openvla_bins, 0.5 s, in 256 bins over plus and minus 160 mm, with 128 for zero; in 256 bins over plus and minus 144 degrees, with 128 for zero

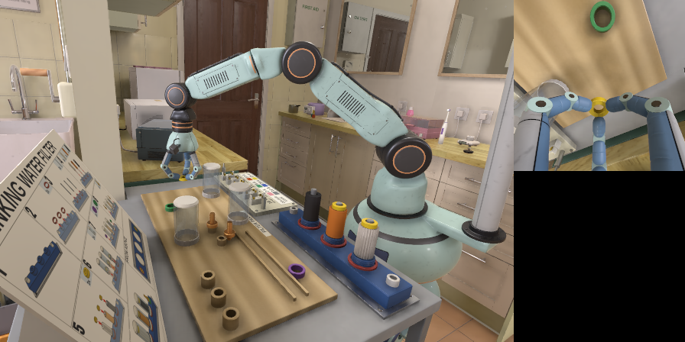R -230 22 908, -6 95 31, -85 -21 48, 23, tips 0 -20 133, 16 9 133, -17 9 133. Base. Camera 382, 6 -95 -31

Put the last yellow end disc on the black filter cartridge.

170 76 88 129 112 122 14 128 128 128 128 128 128 128 128 128 128 128 128
